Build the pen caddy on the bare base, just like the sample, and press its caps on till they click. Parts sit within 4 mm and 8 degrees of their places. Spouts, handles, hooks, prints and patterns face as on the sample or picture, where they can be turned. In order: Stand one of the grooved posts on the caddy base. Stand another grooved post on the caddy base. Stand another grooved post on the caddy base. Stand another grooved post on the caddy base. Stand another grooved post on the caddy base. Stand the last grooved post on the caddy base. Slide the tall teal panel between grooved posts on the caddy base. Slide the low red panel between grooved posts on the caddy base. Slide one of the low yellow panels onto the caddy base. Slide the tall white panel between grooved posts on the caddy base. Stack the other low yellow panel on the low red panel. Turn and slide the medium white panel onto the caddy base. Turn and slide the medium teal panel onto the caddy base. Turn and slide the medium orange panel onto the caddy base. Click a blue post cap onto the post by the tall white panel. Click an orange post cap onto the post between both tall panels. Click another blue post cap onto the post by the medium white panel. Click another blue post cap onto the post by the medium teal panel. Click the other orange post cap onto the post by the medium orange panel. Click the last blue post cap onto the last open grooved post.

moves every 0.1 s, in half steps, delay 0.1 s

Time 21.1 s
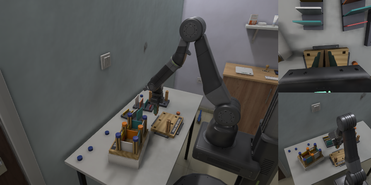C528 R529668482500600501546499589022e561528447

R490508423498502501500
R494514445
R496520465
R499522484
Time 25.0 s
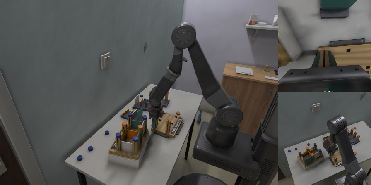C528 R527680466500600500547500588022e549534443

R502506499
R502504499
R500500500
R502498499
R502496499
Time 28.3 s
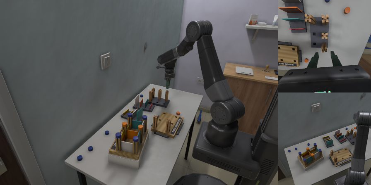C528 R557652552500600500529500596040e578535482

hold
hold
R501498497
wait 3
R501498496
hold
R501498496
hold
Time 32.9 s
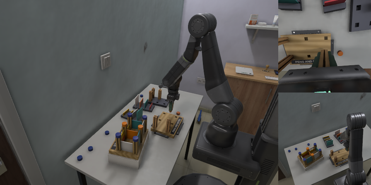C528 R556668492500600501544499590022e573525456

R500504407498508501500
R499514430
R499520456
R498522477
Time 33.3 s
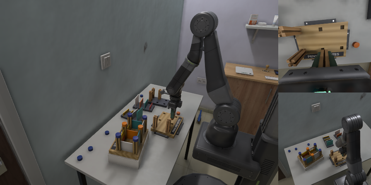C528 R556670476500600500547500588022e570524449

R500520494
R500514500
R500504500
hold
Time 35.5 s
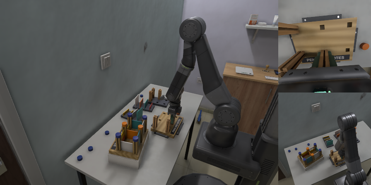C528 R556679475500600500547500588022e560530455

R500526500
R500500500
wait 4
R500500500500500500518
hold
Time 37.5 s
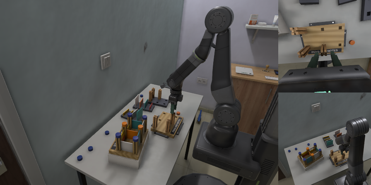C528 R555656479500600500547500588040e584518442

R463482589500502500500
R459486597
R458488599
R458488599
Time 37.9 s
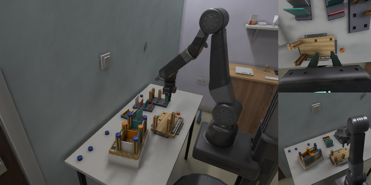C528 R547652496500600499548501588040e580521450

R459490597
R459490597503502501500
R459490597
R459490597
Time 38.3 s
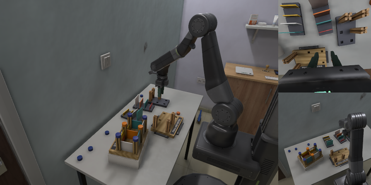C528 R538650518500600499548500588040e573527462

R459492597500502500500
R462496592
R467502581
R473508562
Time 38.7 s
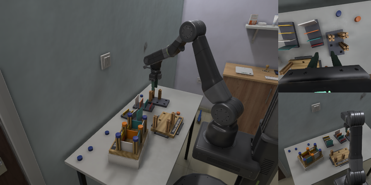C528 R528649542500600499549501587040e565538477

R482514540
R491516518
R498514505
hold
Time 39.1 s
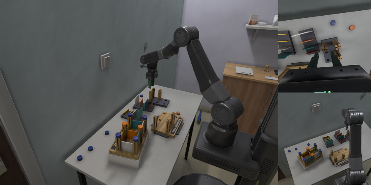C528 R525652550500600499549501587040e562543482

R501502497
hold
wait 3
R501498496
R501496496
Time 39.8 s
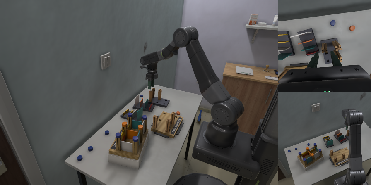C528 R525653550500600499549500587040e562543482

R501496496
hold
hold
R501510497
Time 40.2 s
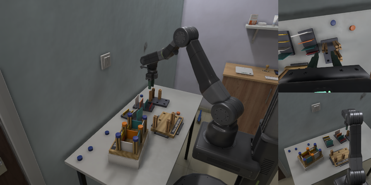C528 R525653550500600500549500587040e562543482

R501524497502502499500
R501548497
R501568497
R501578497
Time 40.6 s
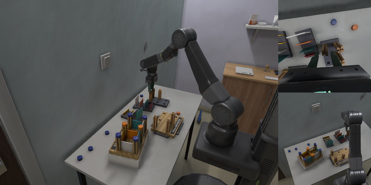C528 R525663550500600500550500587040e559547485

R502576499
R501562497
R501544497
R501528497
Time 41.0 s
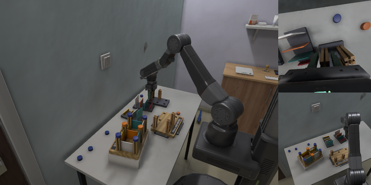C528 R525677550500600500550500587040e555554489

R501518497
R501510497
hold
hold
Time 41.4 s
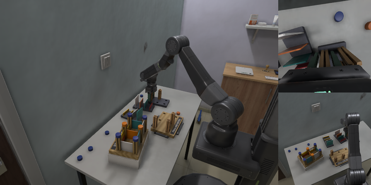C528 R525680550500600500550500587040e554556490

hold
R501498497500500500460
hold
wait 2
R499498498
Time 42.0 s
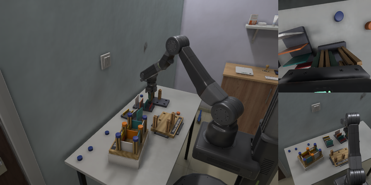C528 R525680550500600500550500587023e554556490

hold
R499492498
R499480498
R501468496
R502458493
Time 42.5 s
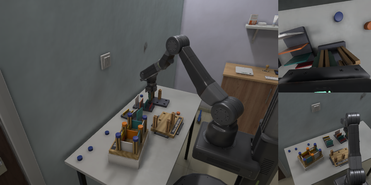C528 R525677550501600500550500587023e555554489

R505454477
R510452454
R512460432
R516472412
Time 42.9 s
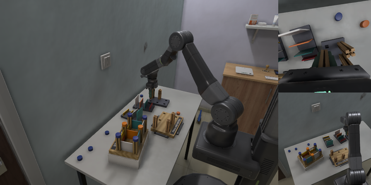C528 R526668543500600500550500587023e559544481

R520484400500498500500
R521494395
R519500396498498501500
R520502398
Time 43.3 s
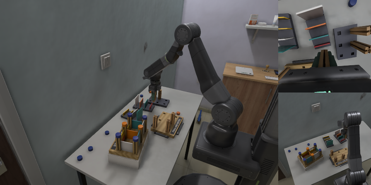C528 R530665521500600501549499587023e562535468

R520502398
R520504398500498500500
R520508404
R519512413
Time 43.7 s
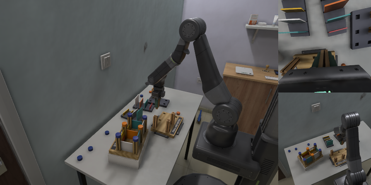C528 R534666499500600501548499588023e564529457

R514516432
R510520454
R506522475
R503522490
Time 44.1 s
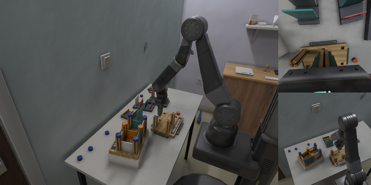C528 R537671486500600501548500588023e561529453

R502516499500498500500
hold
hold
hold
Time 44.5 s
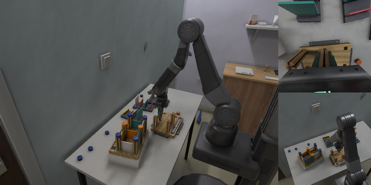C528 R537673485500600500547500588023e559531454

hold
hold
hold
R503500501
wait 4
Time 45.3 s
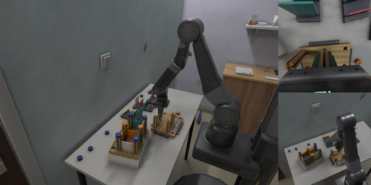C528 R537674486500600500547500588023e559531454

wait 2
R501504497
R501510497
R501516497
R501518497
R502518499
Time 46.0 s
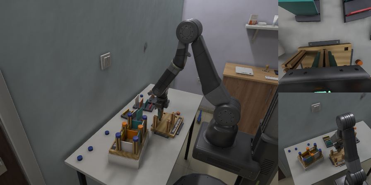C528 R537676485500600500547500588023e557533455

R502518499
R500524500
R500526500
R500528500
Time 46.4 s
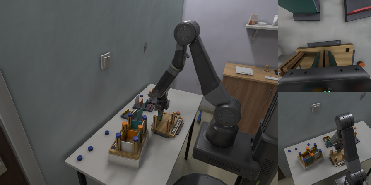C528 R537679485500600501547500588022e554534457

R502526499
R498500501
hold
R500500500
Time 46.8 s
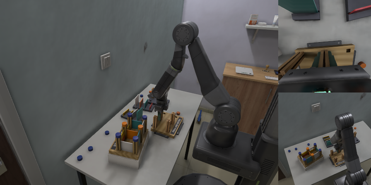C528 R537680485500600500547500588023e554535457

hold
hold
R500500500501500502517
hold
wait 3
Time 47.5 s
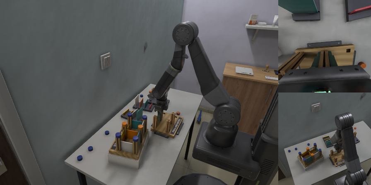C528 R537680485500600500547500588039e554535457

hold
R502496499
R502486499
R502470499
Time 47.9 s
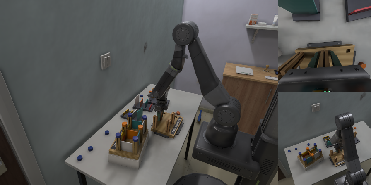C528 R537679486500600500547500588039e554534457

R502442499
R502420499
R504418499
R503426501
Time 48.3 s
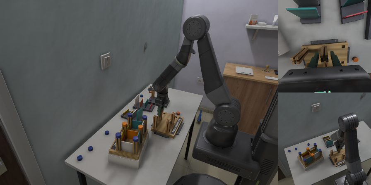C528 R537663486499600500547500588039e568525449

R502444523
R504460549499498498500
R508474578
R510478596500496500500
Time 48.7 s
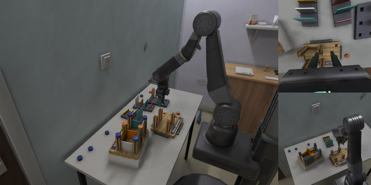C528 R538654493500600500546500589039e574522449

R511482606
R512486608502496499500
R510488609502496499500
R509488607502496499500
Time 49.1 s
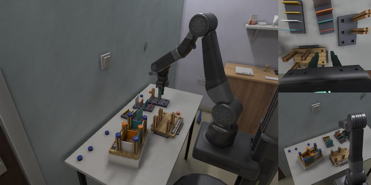C528 R540651517500600500544500590039e574526459

R511488606502496499500
R511490606502496499500
R511494604501496502500
R510496596501496502500
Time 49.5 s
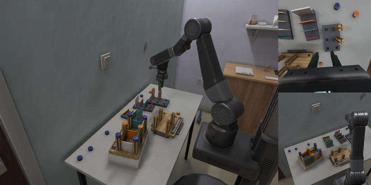C528 R542648541500600500541500591039e573532473

R509502580502496499500
R507510557
R504516530
R501516510
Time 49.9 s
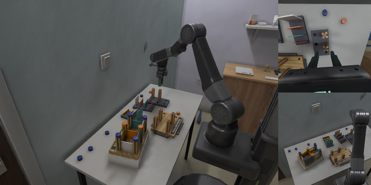C528 R544651557500600500539500592039e571540485

R500510500
R501504497
R501500496
hold
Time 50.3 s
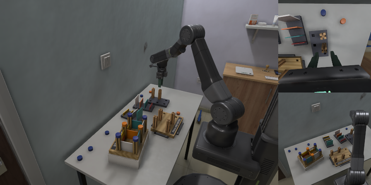C528 R544653558500600500539500592039e571541486

hold
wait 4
R501498496
hold
hold
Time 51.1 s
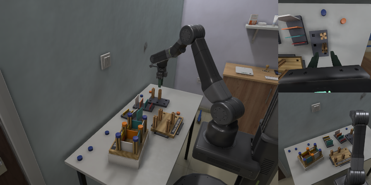C528 R544652557500600500539500592039e571541486

hold
R501508497
R501524497
R501548497500502500500
R501568497
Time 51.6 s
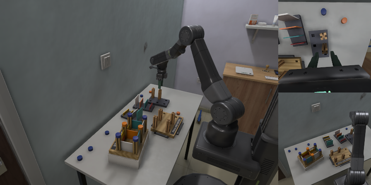C528 R544658557500600500539500592039e569543488

R501580497
R501578497
R501562497
R501544497
